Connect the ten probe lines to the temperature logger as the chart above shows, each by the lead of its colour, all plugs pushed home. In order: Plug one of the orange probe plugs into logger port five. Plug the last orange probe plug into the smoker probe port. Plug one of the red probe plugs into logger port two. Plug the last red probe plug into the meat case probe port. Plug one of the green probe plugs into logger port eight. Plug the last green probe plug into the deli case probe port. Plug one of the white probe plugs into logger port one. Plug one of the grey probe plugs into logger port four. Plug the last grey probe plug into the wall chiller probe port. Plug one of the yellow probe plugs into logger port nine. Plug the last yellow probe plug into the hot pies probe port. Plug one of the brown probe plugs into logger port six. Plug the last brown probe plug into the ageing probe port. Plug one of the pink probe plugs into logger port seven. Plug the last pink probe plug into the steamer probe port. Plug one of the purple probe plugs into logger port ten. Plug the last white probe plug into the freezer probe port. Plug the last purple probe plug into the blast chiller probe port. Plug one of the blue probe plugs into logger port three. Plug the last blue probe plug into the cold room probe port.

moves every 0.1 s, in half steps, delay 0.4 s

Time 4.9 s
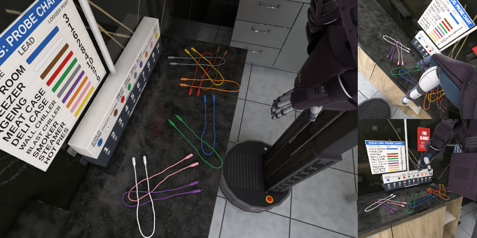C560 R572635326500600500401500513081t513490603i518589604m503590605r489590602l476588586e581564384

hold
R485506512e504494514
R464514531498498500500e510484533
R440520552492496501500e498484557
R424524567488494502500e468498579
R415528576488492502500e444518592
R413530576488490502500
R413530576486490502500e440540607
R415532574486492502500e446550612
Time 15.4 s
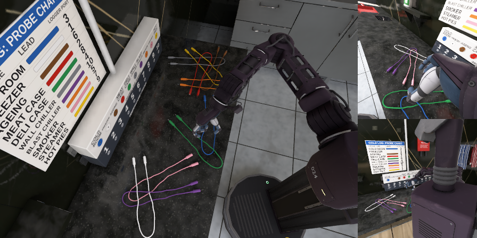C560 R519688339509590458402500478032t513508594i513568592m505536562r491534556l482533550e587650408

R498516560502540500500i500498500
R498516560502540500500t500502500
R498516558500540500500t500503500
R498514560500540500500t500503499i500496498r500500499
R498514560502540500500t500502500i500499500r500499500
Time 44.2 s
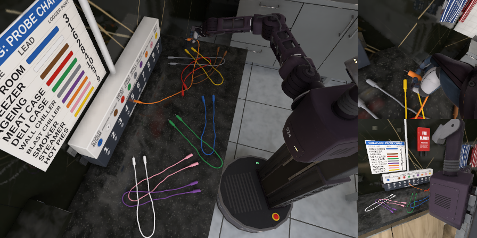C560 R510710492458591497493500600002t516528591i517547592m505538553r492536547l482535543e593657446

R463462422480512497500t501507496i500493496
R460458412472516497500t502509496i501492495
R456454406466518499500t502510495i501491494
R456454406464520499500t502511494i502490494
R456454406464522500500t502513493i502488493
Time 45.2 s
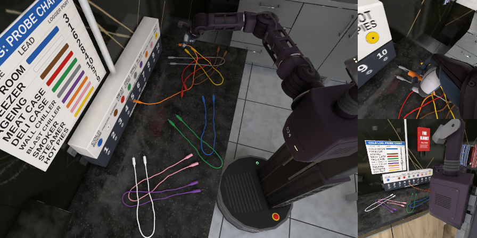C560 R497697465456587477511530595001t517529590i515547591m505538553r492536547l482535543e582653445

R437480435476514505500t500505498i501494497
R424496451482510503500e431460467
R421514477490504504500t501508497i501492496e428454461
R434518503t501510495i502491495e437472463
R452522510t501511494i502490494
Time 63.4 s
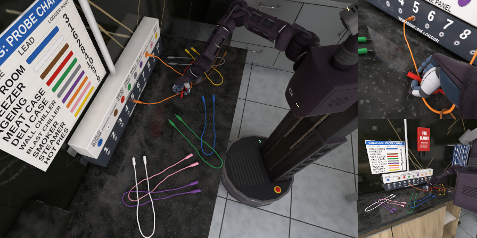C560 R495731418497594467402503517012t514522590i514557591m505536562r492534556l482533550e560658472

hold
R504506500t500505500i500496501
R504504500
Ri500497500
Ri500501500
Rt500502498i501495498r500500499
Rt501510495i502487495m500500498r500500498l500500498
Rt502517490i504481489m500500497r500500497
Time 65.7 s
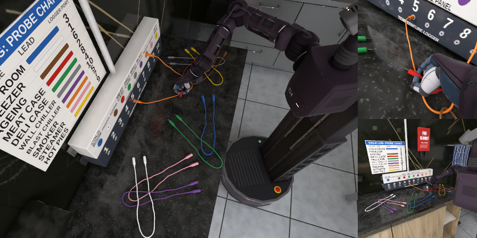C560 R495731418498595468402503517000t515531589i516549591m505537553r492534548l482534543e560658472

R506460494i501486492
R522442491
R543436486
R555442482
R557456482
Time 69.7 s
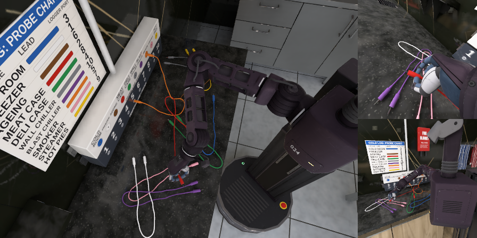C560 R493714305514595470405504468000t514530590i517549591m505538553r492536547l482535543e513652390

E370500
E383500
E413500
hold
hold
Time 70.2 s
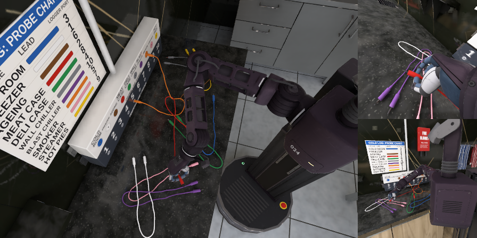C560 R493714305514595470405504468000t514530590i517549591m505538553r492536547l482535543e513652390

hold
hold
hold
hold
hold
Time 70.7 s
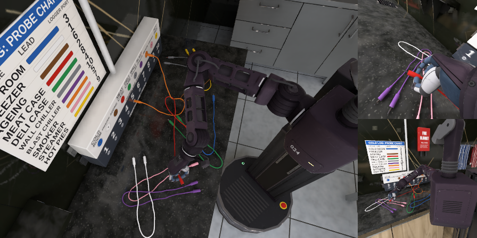C560 R493714305514595470405504468000t514530590i517549591m505538553r492536547l482535543e513652390

R485492515501506498500
R471486529501514496500
R467484532502524493500
R474488524503532489500
R478490519504536486500
R480492518503538487500
R482492518503538487500
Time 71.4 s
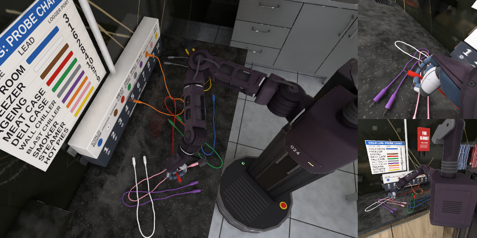C560 R490713308514594470404505472000t514530590i517549591m505538553r492536547l482535543e515652392

R481492520501538487500
R480492518500538485500
R481494520498538486500
R480492518498538486500
R481494520497538488500
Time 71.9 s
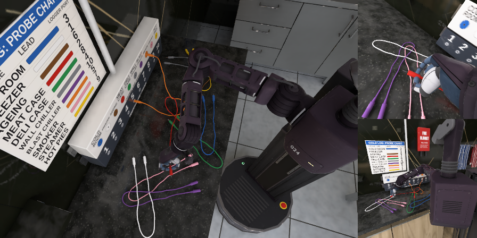C560 R484710313515593468401516502000t514530590i517549591m505538553r492536547l482535543e515651392

R481494520497538488500
R481496520494538487500e499494496
R480494518494538487500e499492498
R480496518495538489500e500494500
R481496520493538490500
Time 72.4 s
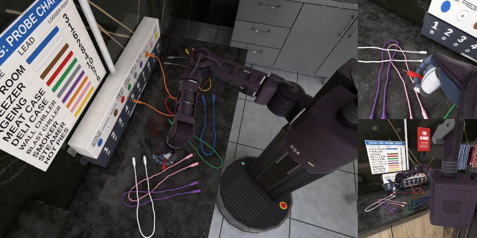C560 R478708318514591461410528534000t514530590i517549591m505538553r492536547l482535543e514650391

R481496520491538490500
R481498522491538490500
R481500520491538490500
R480500518490538493500
R480500518490538493500
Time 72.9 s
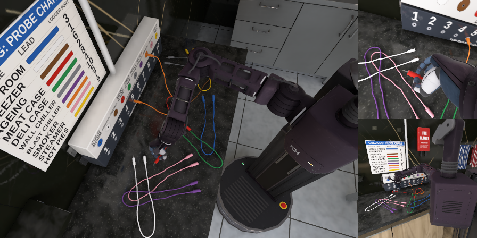C560 R473708323509587452430540559000t514530590i517549591m505538553r492536547l482535543e514649391

R481500520488538493500
R481502520488538493500
R481504520488538495500
R478504519488538495500
R480504518487538497500
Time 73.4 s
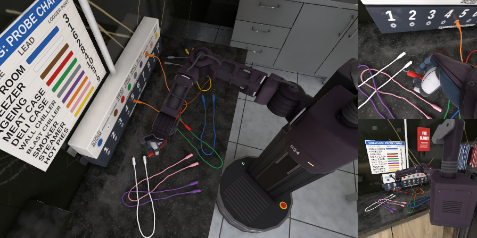C560 R467707328498582443457551574000t513530590i517549591m505538553r492536547l482535543e514650392

R480504518487538497500
R480506518485538500500
R480506516485538500500
R479508514485538500500
R477508515488538501500
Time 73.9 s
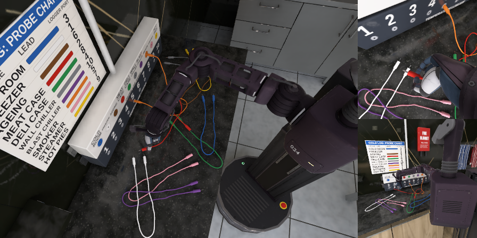C560 R461708333482576437485561578000t513530590i517549591m505538553r492536547l482535543e515651393

R469512517488536503500
R460516522488532503500e494502493
R449524525492520502500e486504481
R441530525e481508468
R445530520e480510464
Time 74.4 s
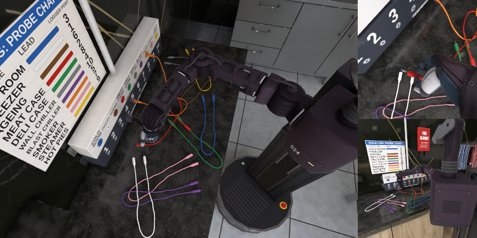C560 R454710338461568438511570570000t513530590i517549591m505538553r492536547l482535543e516652394

R458522514
R479510508
R494502502
hold
hold
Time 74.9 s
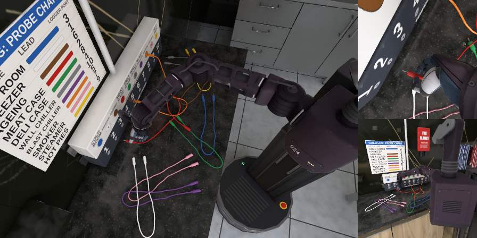C560 R440717344451564441521574564000t513530590i517549591m505538553r492536547l482535543e512654388

hold
hold
hold
hold
hold
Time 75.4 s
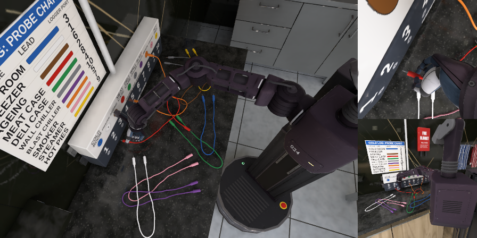C560 R437718345451564441520574564000t513530590i517549591m505538553r492536547l482535543e511654386

R504498501
Rt504514492
hold
hold
hold
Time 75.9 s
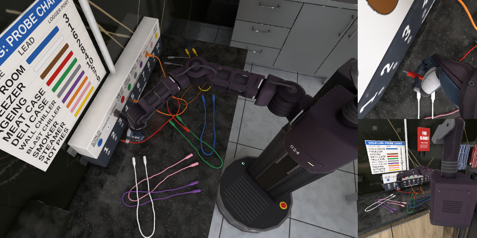C560 R437718345451564441520574564000t513530590i517549591m505538553r492536547l482535543e511654386

hold
R499496498500508500500
R494494500500514500500
R490494501500518500500
R486494502500518500500
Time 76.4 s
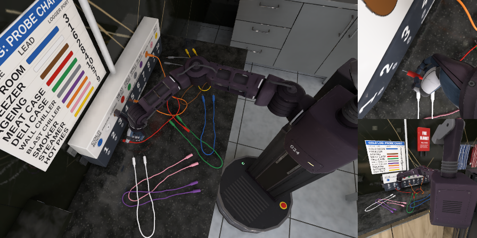C560 R438718345451564441520574564000t514530590i517549591m505538553r492536547l482535543e511654386

R488496501501512502500
R490498501
R492500502
R492498502
R494498502
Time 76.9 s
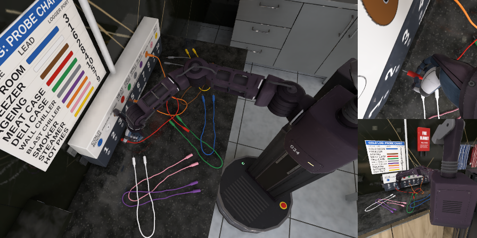C560 R435717345445564447527574561000t514530590i517549591m505538553r492536547l482535543e510654384

R496498501
hold
hold
hold
hold
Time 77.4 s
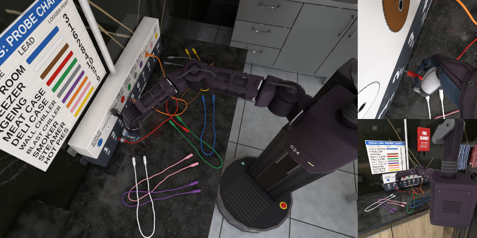C560 R432717346443564448528574561000t514531590i517549591m505538553r492536547l482535543e509655382

hold
R506498498
R513498496
R519500495
R519498495
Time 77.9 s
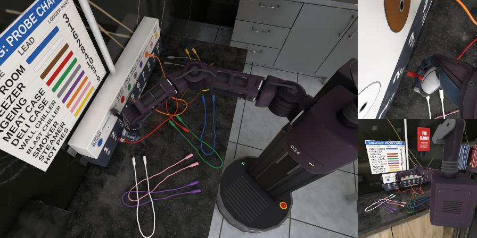C560 R432717346443564448528574561000t513531590i517549591m505538553r492536547l482535543e509655381

hold
hold
hold
hold
hold
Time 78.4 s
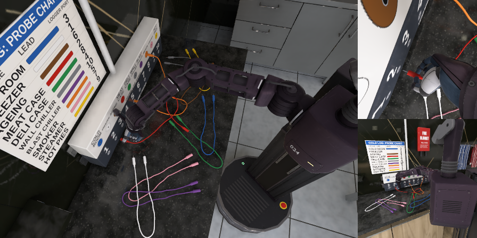C560 R435717345443564448528574561000t514530590i517549591m505538553r492536547l482535543e510654384

R499502498500494500500
R498504499501490502500
R494502500
R492500502501496502500
R492498502
R492498502
R494498502
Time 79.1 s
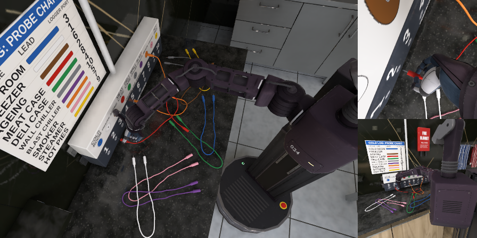C560 R435718345445564446526574562000t514530590i517549591m505538553r492536547l482535543e510655384

R496498501
R498498501
hold
hold
hold
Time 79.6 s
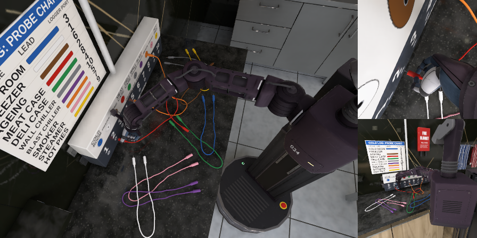C560 R432718346446563445524574562000t514530590i517549591m505538553r492536547l482535543e509655382

hold
Rt503518488i503482487
R499498498501502502500t503519487i503481486
R498496499504510507500t504520487i504480486
R496496499506516513500
R494496502506520513500
R492496502503518512500
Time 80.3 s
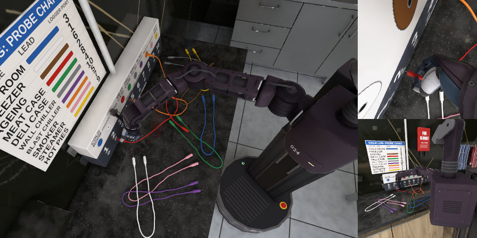C560 R432718346445563445524574562000t514531590i516549591m505538553r492536547l482535543e509655382

R490496501502512508500
R490498503
R487496504500504500500
R485498504
R483498505
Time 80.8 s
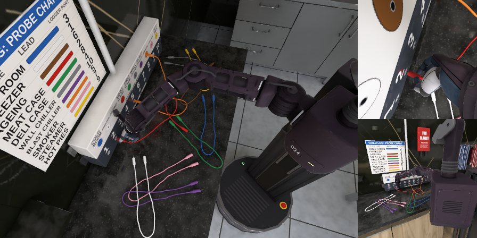C560 R430717346433560455525574562000t513531590i515549592m505538553r492536547l482535543e509655381

R483498505
R484498502500500500500
R490498501
hold
hold
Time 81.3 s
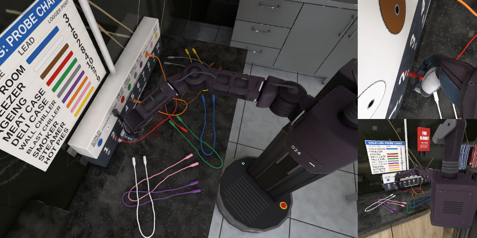C560 R429717347432560457527574561000t512531589i515549592m505538553r492536547l482535543e509655380

hold
R490498501502504506500
R488498501502508508500
R486498502
R484498502501504504500
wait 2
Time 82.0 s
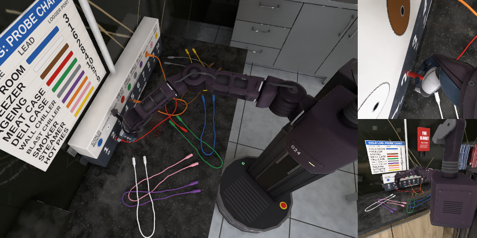C560 R428717347432560458527574561000t512531589i515549592m505538553r492536547l482535543e508655379

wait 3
R492498500500500500500t506517490i504481486m500500501
R498498499t505507497i502490493m500499504r500500501l500500501
R499498498t504495501i500503498m500498507r500499505l500499504
R501498498t503490502i499507499m500500505r500498508l501498504
R503498497t503489502i499508500m500500505l500498504
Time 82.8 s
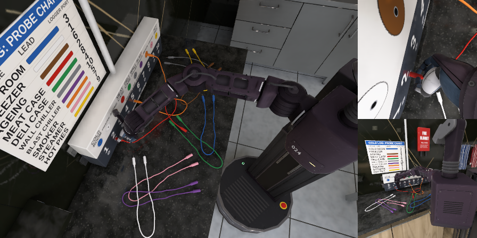C560 R428717347429558461527574561000t510532589i515550592m505538553r492536547l482535543e508655379

R510496497t501493501i499506501m500501504l500499503
R521486507502500499500i500502501r500500502l500499503
R533474514506500498500t500500499l501500503
R557460509513500494500i500499500
R577452493519500493500t500501500l501500500
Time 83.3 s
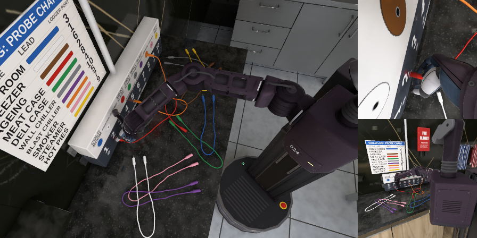C560 R427717347429558461527574561010t514523591i514556591m505536560r492534554l482533547e508655379

R583454477519500493500l500500499
R578460468517500493500e507472509
R566470469510500493500e502472501
R551478473505500496500e502474499
R531488485503500497500
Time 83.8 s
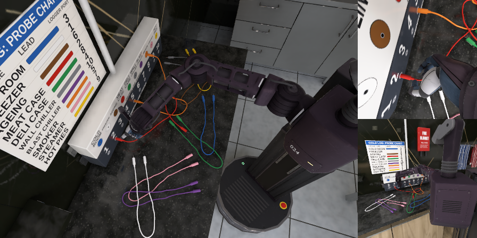C560 R438710349431563465529569567013t515521590i514558592m505537562r492534556l483533551e512651387

hold
hold
hold
hold
hold
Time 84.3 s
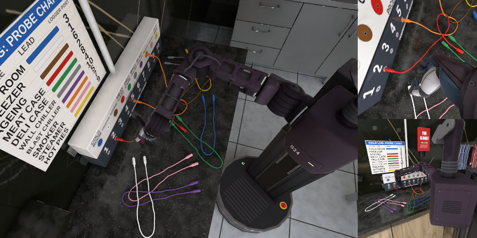C560 R452703343433568471531562572013t515522591i514557592m505537562r492534556l482533550e513645389

R503476497500492500500
R502454499500484500500
R502446501500474500500
R502452501500466500500
R502456499501462502500
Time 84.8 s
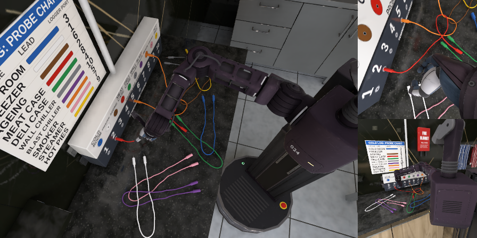C560 R453703343434569471532561573013t515522591i514557592m505537562r492534556l482533550e513645388

R502456499501460502500
R500456500500460500500
R502458499500462500500
R500456500500466500500
R502454499500470500500e512488513
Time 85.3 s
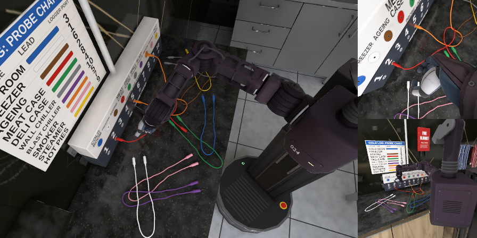C560 R453691342443569455511561578013t515522591i514557592m505537562r492534556l482533550e516644394

R502452499500480500500e510474507
R502450499500490500500e509464502
R502466499500496500500e503472497
hold
hold
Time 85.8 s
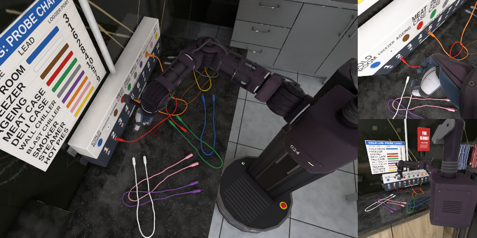C560 R453680342460569440488561578013t515522591i514557592m505537562r492534556l482533550e519643398

hold
hold
B499499500
B492495500
B479486500
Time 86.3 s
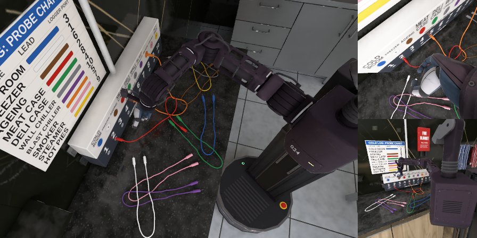C560 R453675342462569438485561578013t515522591i514557592m505537562r492534556l482533550e520638398

B467479500
B462475500
R507496509 B467479500
B479486501
hold
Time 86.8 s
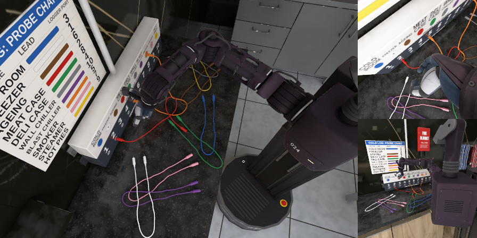C560 R455675346462569439486561578013t515522591i514557592m505537562r492534556l482533550e522638402

hold
hold
hold
hold
hold
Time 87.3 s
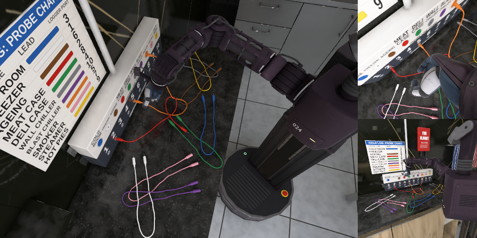C560 R460674361462569438485562577013t515522591i514557592m505537562r492534556l482533550e527638417

hold
hold
hold
hold
hold
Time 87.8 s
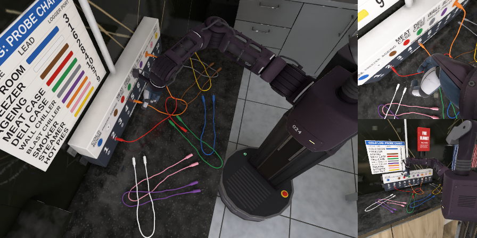C560 R460675361462569438485562577013t515522591i514557592m505537562r492534556l482533550e527638417

hold
R503504495498502499500
R504508493495506497500
R504512493490510494500
R506516490488514493500e499516502
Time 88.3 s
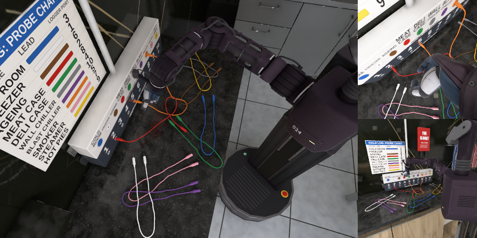C560 R460675361462569438485561577013t515522591i514557592m505537562r492534556l482533550e527638417

R507522490485516490500e496520501
R509528489484520488500e496518499
R509530489479524485500e496518499
R511534489479528483500e499526504
R512536490476532482500e499526504
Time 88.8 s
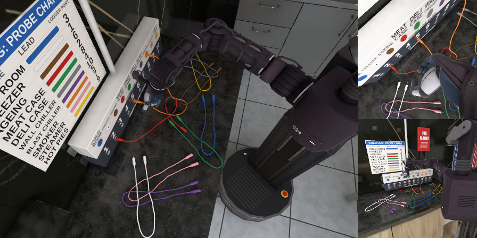C560 R461678359460566437494567574013t515522591i514557592m505537562r492534556l482533550e526639417

R512540492475536478500e499526504
R515540494475540476500e502524506
R518544497474544474500e502526508
R519544501473548472500e505528511
R518544505474552468500
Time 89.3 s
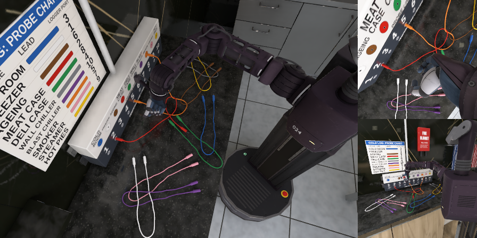C560 R462686356453560435521579558013t515522591i514557592m505537562r492534556l482533550e525645417

R519542509476554465500
R522540512475558463500
R524540518477562463500
R522536521479564462500
R523534523482566459500
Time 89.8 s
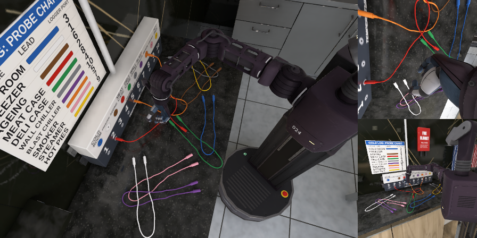C560 R466697357443560444558578523013t515522591i514557592m505537562r492534556l482533550e526651418

R523530523482566459500
R522526525484568457500
R522520527486568458500
R522516525486568458500e514506515
R519512524488568458500e514502515
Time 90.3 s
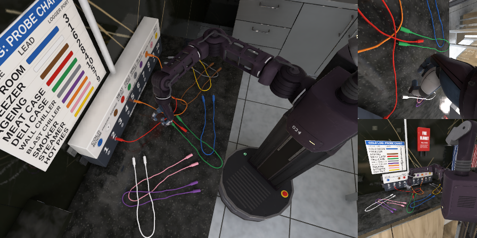C560 R471707363439572466579553470013t515522591i514557592m505537562r492534556l482533550e529653422

R516508520488566458500e511500511
R516504518490564457500e511498509
R514500513491560459500e511502509
R511496509491560461500e508500508
R509494504492556463500e505494505
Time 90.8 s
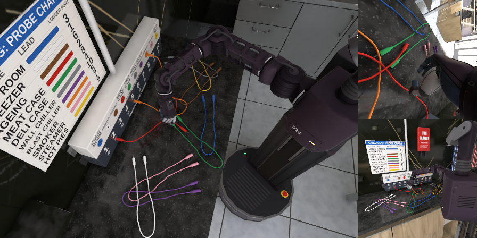C560 R476713370456589489559519422013t515522591i514557592m505537562r492534556l482533550e533655426

R506492500492554463500e505498503
R505492496492550465500e503502503
R504492493493548467500e502504501
R501490489491544467500e500500500
R501490487491540469500e497500497
